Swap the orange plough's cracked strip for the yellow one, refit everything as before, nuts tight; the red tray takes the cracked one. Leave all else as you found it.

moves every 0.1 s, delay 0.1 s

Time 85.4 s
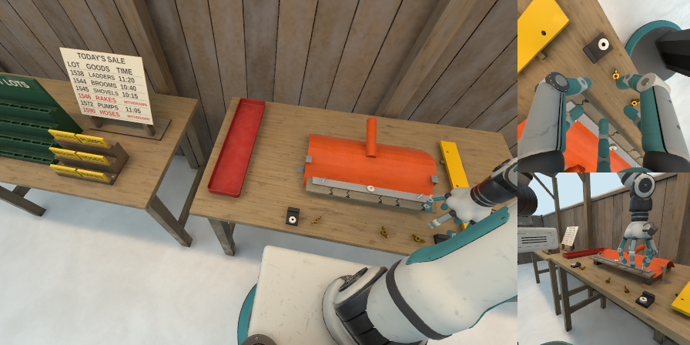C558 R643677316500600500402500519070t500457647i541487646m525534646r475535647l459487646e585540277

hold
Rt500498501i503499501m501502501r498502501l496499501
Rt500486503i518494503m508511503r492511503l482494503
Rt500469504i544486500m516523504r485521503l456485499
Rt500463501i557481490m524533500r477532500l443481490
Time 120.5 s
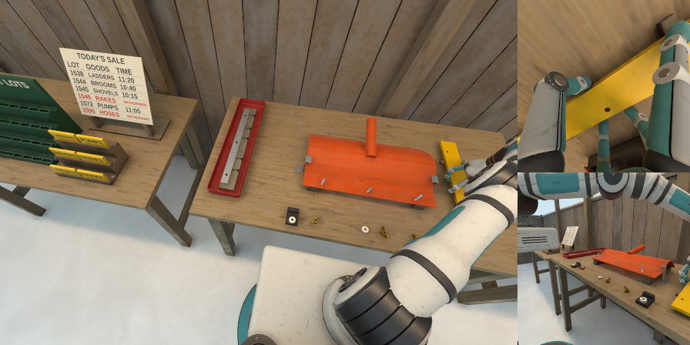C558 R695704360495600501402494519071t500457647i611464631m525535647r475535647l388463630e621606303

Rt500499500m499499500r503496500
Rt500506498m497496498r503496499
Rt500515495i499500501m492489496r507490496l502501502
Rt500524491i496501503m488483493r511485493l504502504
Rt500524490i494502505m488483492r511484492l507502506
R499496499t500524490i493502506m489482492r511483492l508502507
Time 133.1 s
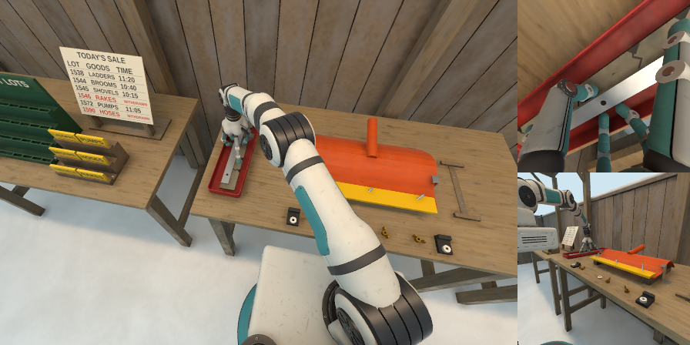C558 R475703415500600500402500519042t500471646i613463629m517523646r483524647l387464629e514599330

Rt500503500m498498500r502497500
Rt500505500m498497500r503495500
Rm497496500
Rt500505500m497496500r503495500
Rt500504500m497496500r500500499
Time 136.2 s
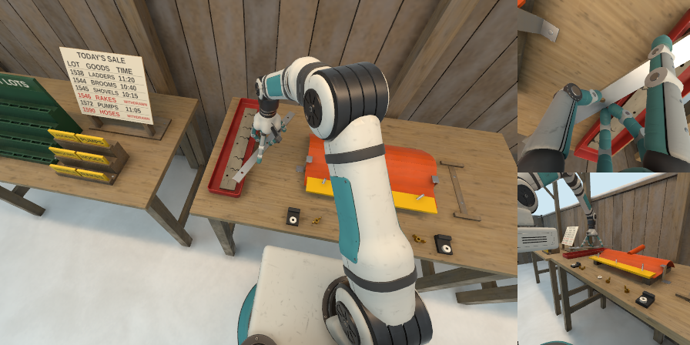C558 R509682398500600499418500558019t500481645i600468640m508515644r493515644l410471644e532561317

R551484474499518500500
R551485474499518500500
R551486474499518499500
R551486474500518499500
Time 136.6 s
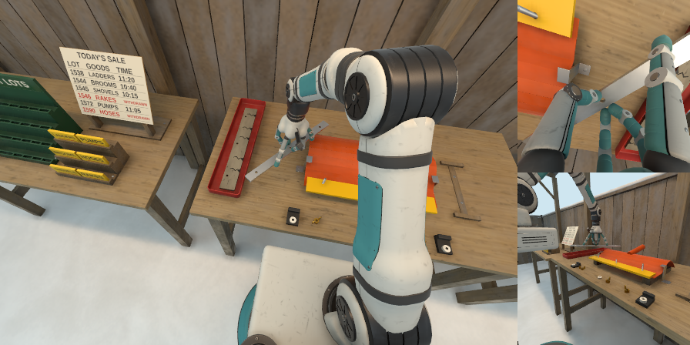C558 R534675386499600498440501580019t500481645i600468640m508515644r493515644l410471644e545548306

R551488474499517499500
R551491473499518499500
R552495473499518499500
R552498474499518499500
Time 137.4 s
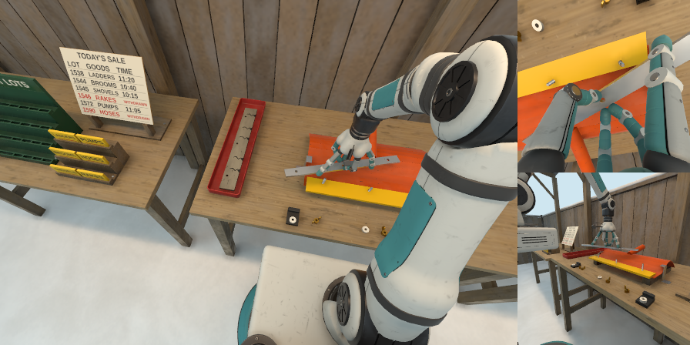C558 R576672365499600497488503599019t500481645i600468640m508515644r493515644l410471644e560540294

R548511475499517499500
R542510477499515499500
R530508484500510499500
R518505491500506499500
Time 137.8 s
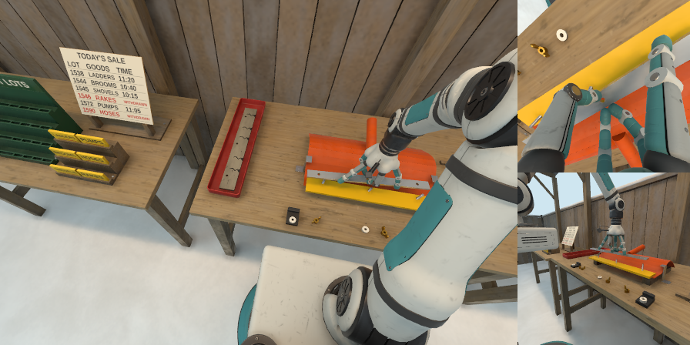C558 R598678353499600497516503599019t500481645i600468640m508515644r493515644l410471644e569541292

R508502495
hold
R500498499500500500500
hold
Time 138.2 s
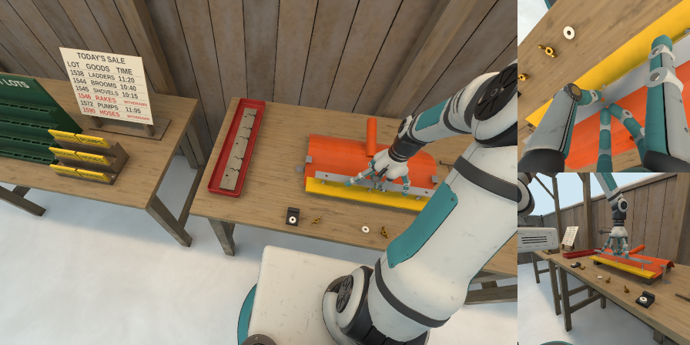C558 R601680352500600497520503598019t500481645i600468640m508515644r493515644l410471644e570542292

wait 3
R500499499
hold
R499499499
hold
hold
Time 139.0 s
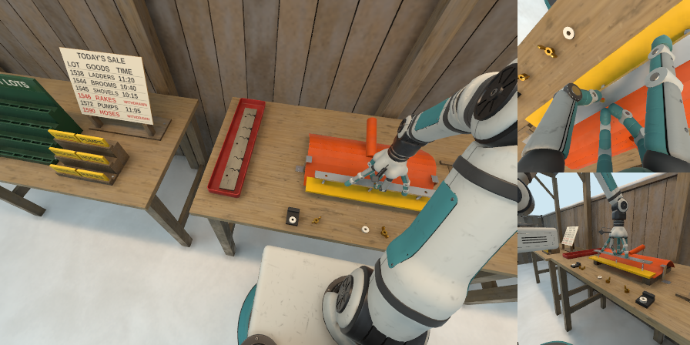C558 R601680352500600497520503598019t500481645i600468640m508515644r493515644l410471644e570542292

hold
R501499499
R500500499499500500500
R500501499
R500501499499501500500
R500502499
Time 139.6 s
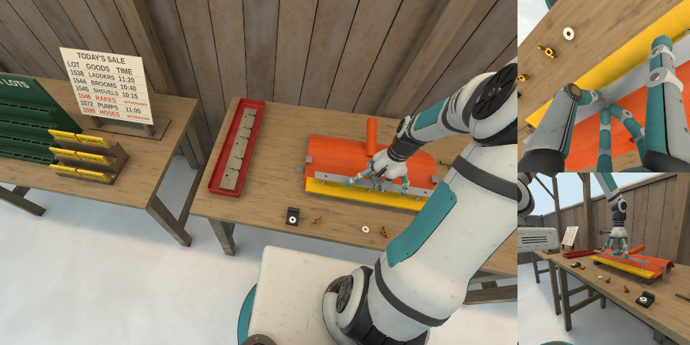C558 R601680352500600496520504598019t500481645i600468640m508515644r493515644l410471644e571542293

R500504499
R500506499
R500507499
R500508499
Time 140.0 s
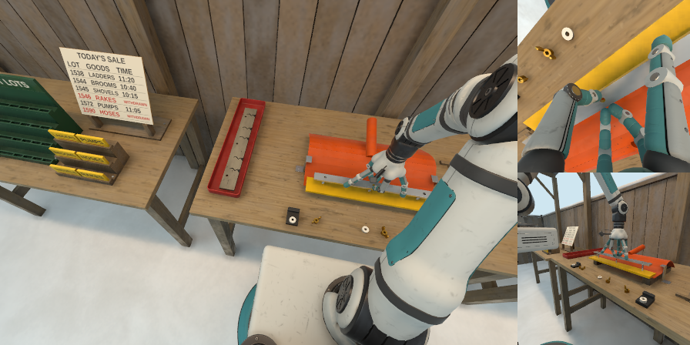C558 R601683352500600495520505598019t500481645i600468640m508515644r493515644l410471644e571543295

R500508499
R500509499
R500509499
R500507499
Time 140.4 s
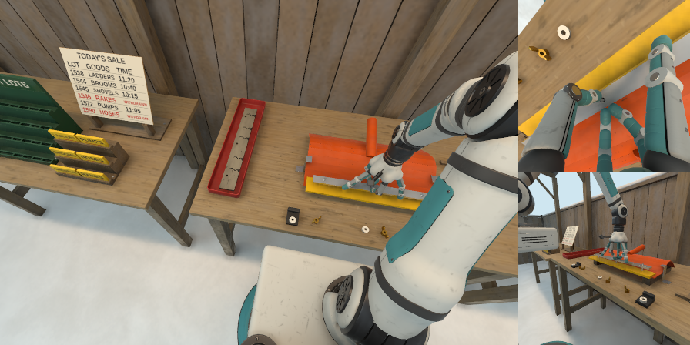C558 R601687352500600495520505598019t500481645i600468640m508515644r493515644l410471644e573545297

R500505499
R500503499t500511493i503499498m498493496r502492495l495498498
Rt500499499i504498497m504502500r495501500l487496493
Rt500491502i511496491m509508503r490508503l482495489
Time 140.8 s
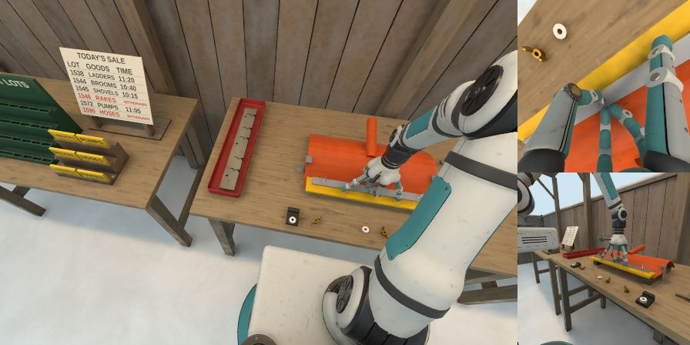C558 R601690352500600495520505598019t500481645i600468640m508515644r493515644l409470644e573547299

Rt500489502m510509503r489509503l484495488
Rl489497491
Rt500496501i504499496r497504501l493498494
Ri503499497
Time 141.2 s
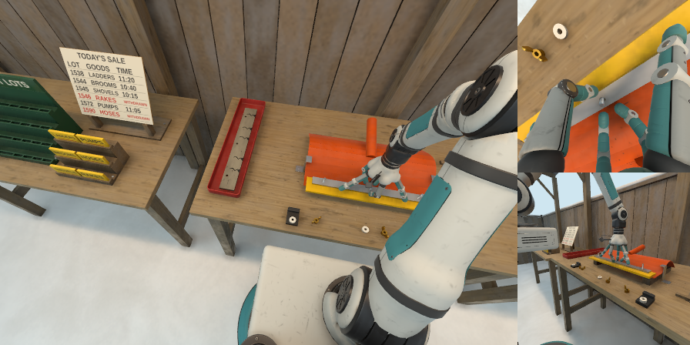C558 R601690352500600495521505598040t500471646i610464632m516522646r483522646l391465633e573547299

Rl498499498
Ri504499496
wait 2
R501495499m499499500
R500490499i502499498
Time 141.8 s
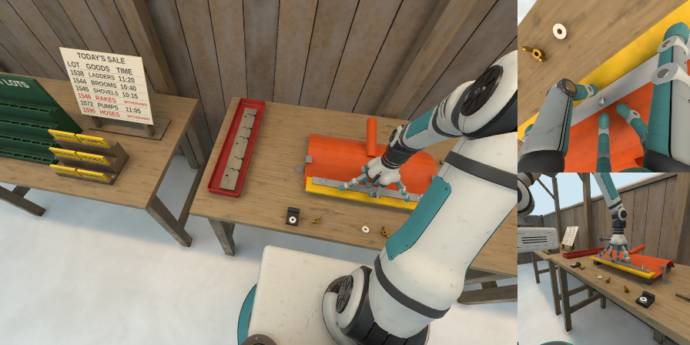C558 R601689352500600495520505598043t500471647i610464631m517524646r483524647l387463629e573546299

R500484497
R499479494i503499497
R498477488502500500500
R497479483503500500500
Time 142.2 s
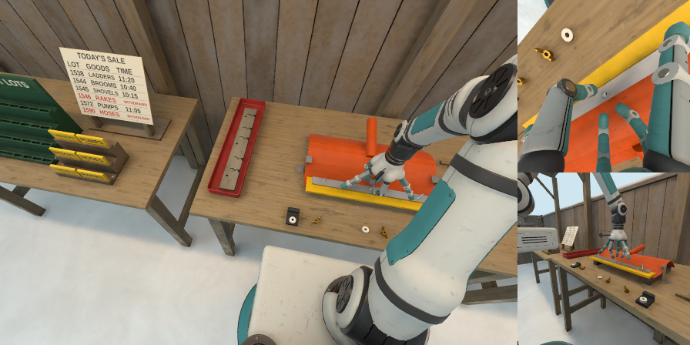C558 R601682350500600496521504598042t500471647i611464631m517523646r483524647l387463629e571543295

R498485483503500500500
R498491487502500500500
R499496493501499500500
R500498497
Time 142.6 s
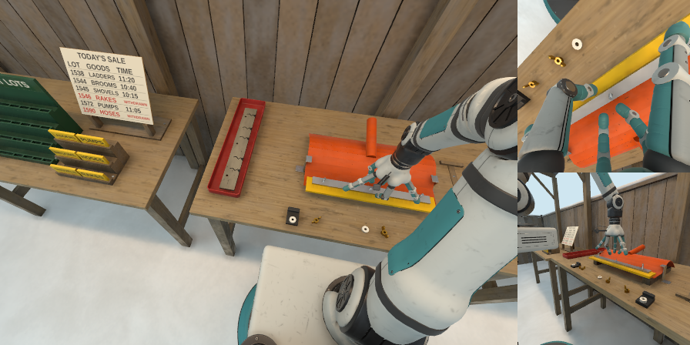C558 R600677344500600500520500598042t500471647i611464631m517523646r483524647l387463629e568538286

hold
hold
Rt500497501m502503501r499502501
Rt500483505m511515505r490514505
Rt500464505m523532505r480528504
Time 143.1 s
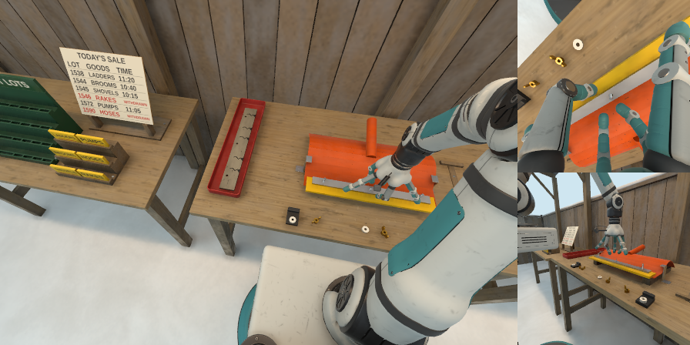C558 R600677344500600500520500598045t500469647i611464631m518524647r482524647l387463629e568538285

Rt500449500m528538501r471539501
Rt500458496m527537496r475534497
Rt500474495r482526495
Rt500487497m509513496r490514496
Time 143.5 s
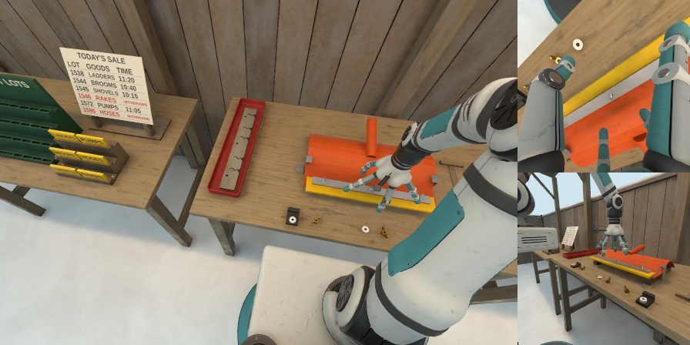C558 R600677344500600500520500598145t500418649i611464631m547565650r454563650l387463629e568538285

Rt500493498
hold
Rt500499499
R500500498t500505500m498497500r502497500
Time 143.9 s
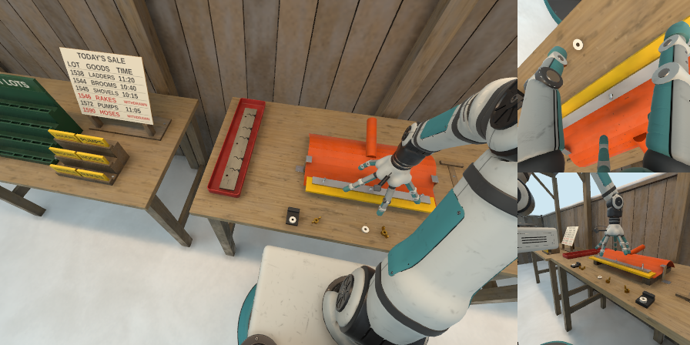C558 R600677344500600500520500598158t500408647i611464631m553573647r447573647l387463629e568538285

R500500496t500509500m496494500r504494500
R499501494t500511500m495492499r506492499
R499502492t500511500m494492499r506492499
R498503490t500509500m494492499r506492499
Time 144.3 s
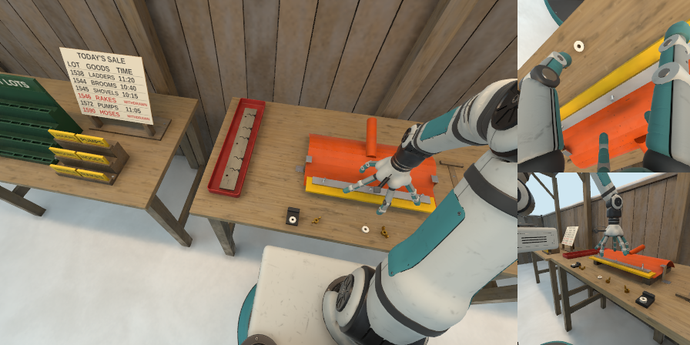C558 R599677343500600500520500598147t500419647i611464631m548566647r452566647l387463629e568537285

R498503489t500507500m494492500r506492500
R498503489t500505500m494491500r506491500
R498504489t500505500m493491500r507491500
R499504490t500506500i502500498m493490500r507491500
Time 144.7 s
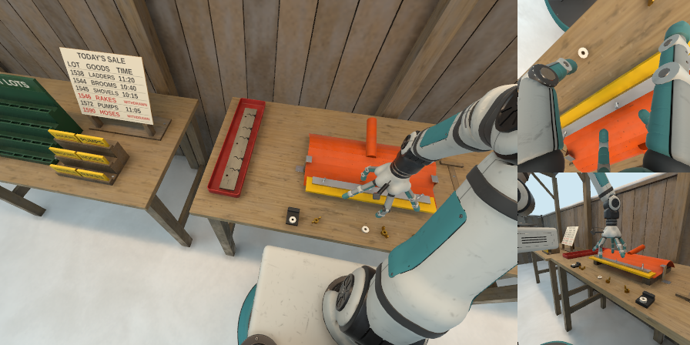C558 R598679338500600500520500598122t500428647i611464631m540554646r460554647l387463629e567537283

R499504489t500507500m493490500r507491500
R498503489t500508500m493490500r507490500
R498503489t500508500i502499498m493490500r507490500
R498504489t500508500m493490500r507490500
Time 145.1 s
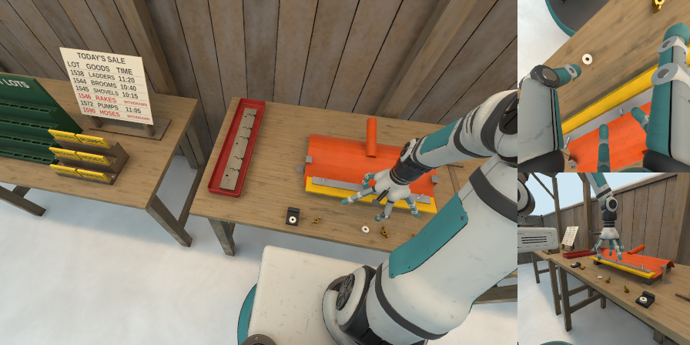C558 R598681334500600500520500598097t500437647i610465632m531543646r468544647l387463629e567536282

R499504489t500508500m493490497r507490498
R499504490t500509500m493491493r507490494
R498504490t500510499m493491490r507491490
R498505490t500511500m494492489r506491488
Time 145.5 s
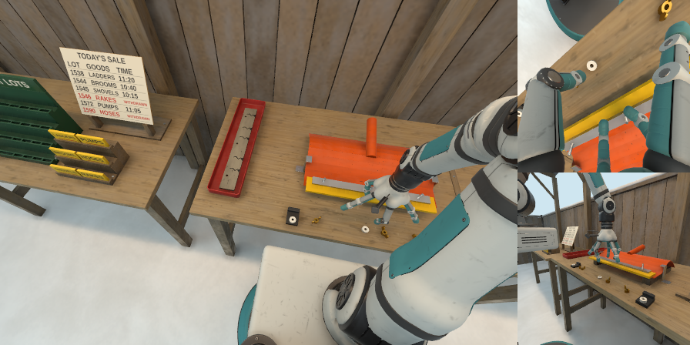C558 R597683330500600500520500598074t500446647i611464631m524532642r476533643l387463629e568536281

R499506491t500511496m494492492r506492491
R499507492t500511493m494492496r506492495
R499507491t500511489m498497499r502497499
R499508491t500511489m498497499r502497499
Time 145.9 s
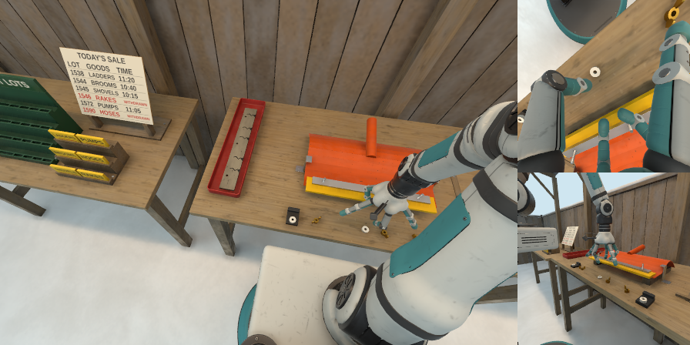C558 R596686326500600500520500598049t500460642i611464631m517523633r483523633l387463629e568536282

R499508492t500511493m498498500r502498500
R499508493t500509497
R499508494t500499502i501500499m498497498r502497498l501500501
R498508493t500494502m500499500r500499500l499500500
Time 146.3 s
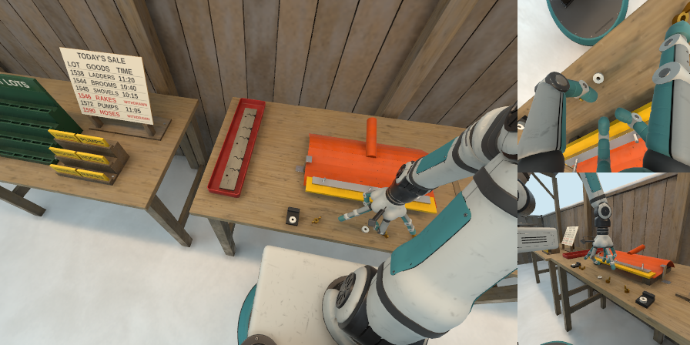C558 R596690323500600500520500598036t500473633i611464631m515521633r485521633l387463629e570537283

R499508493t500497499
R499509493t500504498i502499498r500500501
R499509494t500505496m500500499r500501499l501500501
R499508494t500508495i499500500m497496496r503497496l502501502
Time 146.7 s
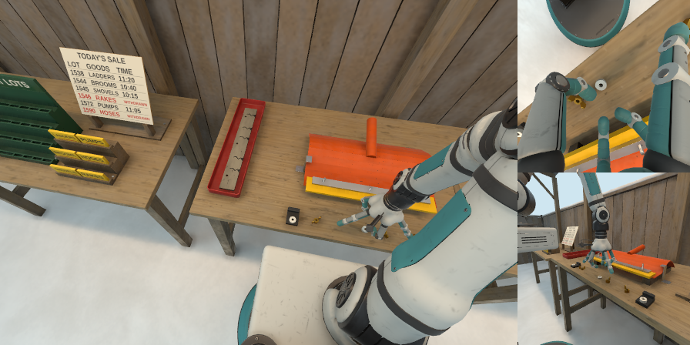C558 R595695320500600500520500598036t500472633i611464631m515520633r485520632l388464630e572539286

R499509494t500503500i502499498m500501500r500500501l499500499
R499509494t500502500i501500499m498498500r501498500l500500499
R500508496t500504499i499500500m498497499r502496499l502500502
R500507498t500500501i502499498m501501501r499501501l499499499
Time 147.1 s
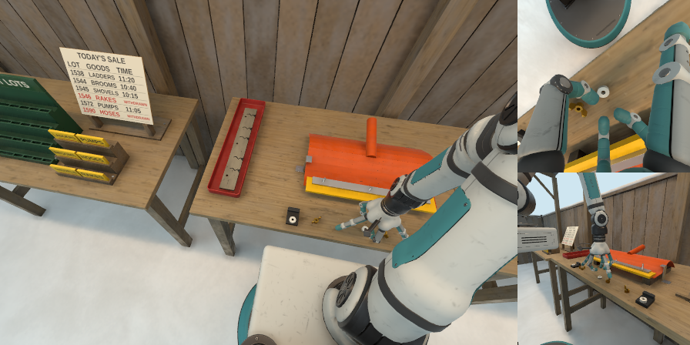C558 R595698318500600500520500598032t500475631i611464631m514519632r486519632l389464630e574540288

R500506499
R500504499
R500503499
hold
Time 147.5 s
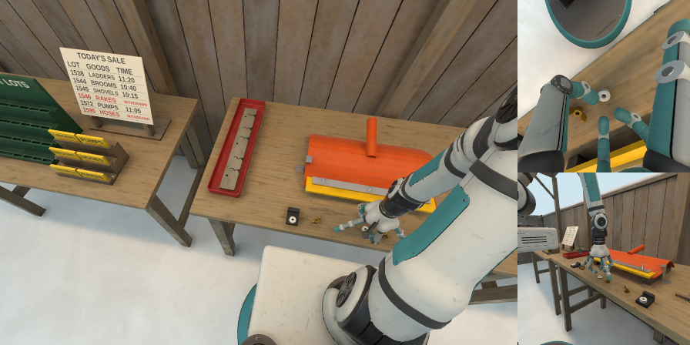C558 R595701318500600500520500598033t500476632i613463629m514520632r485520633l387463629e576542290

hold
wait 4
R501505499
R501510499
R500516499
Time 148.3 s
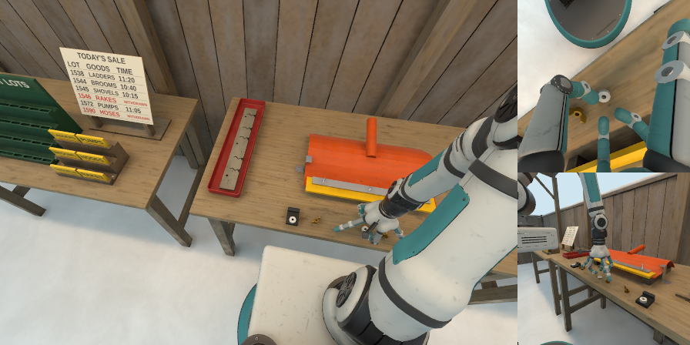C558 R595702318500600500520500598034t500476632i613463629m515520632r485520633l387463629e577543292

R500519499
R500515499
R500508499
R500503499
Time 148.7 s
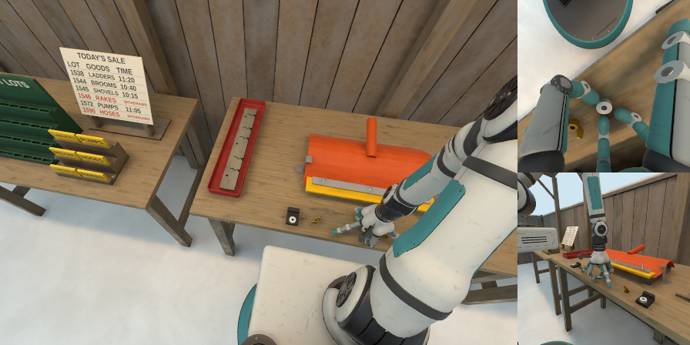C558 R595709318500600500520500598034t500476632i613463629m515520632r485520633l387463629e580548297

hold
Rt500501500m499499500r501499500
Rt500505500m497497500r503496500
hold
Rm497496500
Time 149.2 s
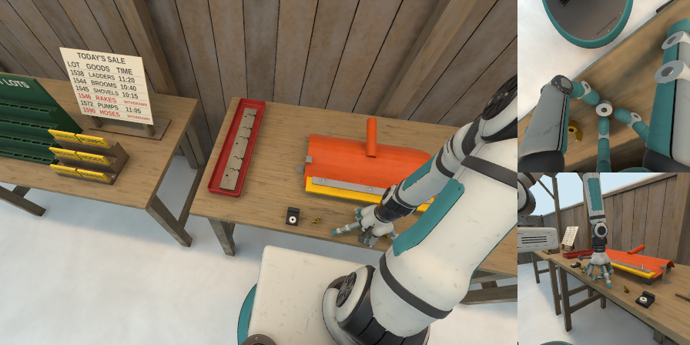C558 R595710318500600500520500598029t500478632i613463629m513518632r487518632l387463629e581549298

Rt500504500m498496500r503497500
Rt500504501m498496501r503497501
Rm498496501r503497501
Rt500500499m499499499r500499499
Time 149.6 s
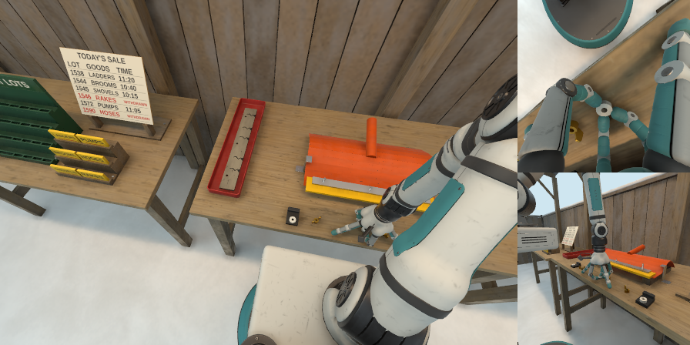C558 R595710318500600500520500598021t500482632i613463629m511515632r489515632l387463629e581549298

Rt500503497i498501502m498498497r501498497l502501502
R500501499500499500500t500505495i495502505m497496495r503496495l505502505
Ri493503506l507503506
Rt500506496i493502506m497496497r503495497l507502506
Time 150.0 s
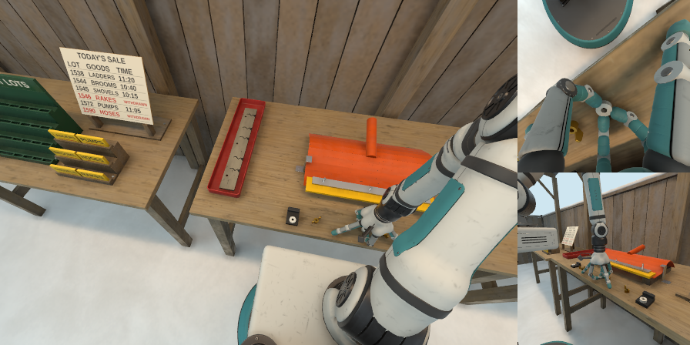C558 R595710318500600500519500598020t500483632i610464632m510514631r489515631l390464632e581549298

Ri494502505l506502505
Ri494502505l506502505
Rt500505497i494502505l507502505
R500499499i493502506l507502506
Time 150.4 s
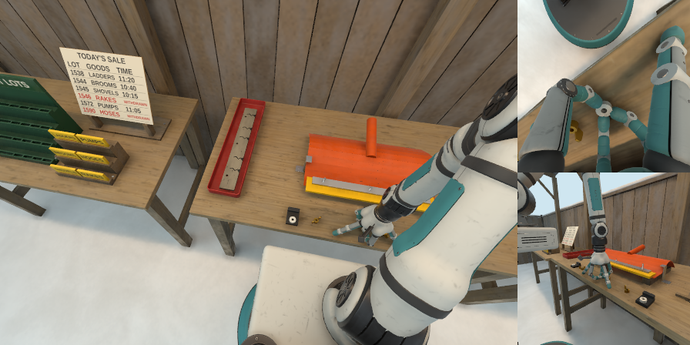C558 R595710318500600500519500598019t500483631i607465634m510514631r490515632l393465634e581549298

R500495499
R500490500
R501480501i495501503l506502504
R501471504i496501503
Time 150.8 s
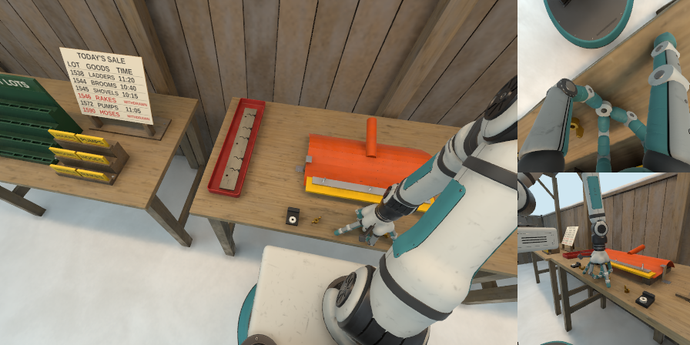C558 R595708318500600500519500598019t500483631i601467639m510514631r490514632l399467639e580547296

R503467513
R505468525i497501502l504501502
R507472537i501500500
R509477544l504501502
